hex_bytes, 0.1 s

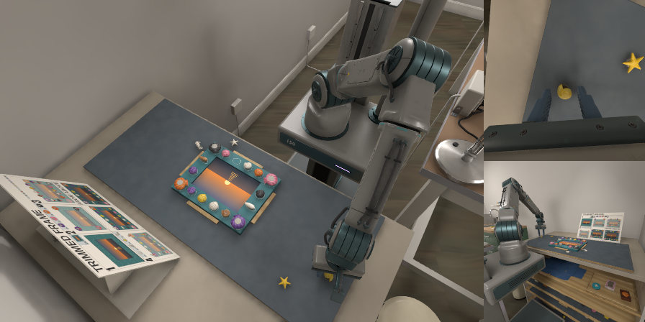R 191 823 222, 0 100 -1, -98 0 21, 41. Base. Camera 864, -3 82 58, 100 4 0

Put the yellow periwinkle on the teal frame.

80A7FB81D8008008009F9800800800
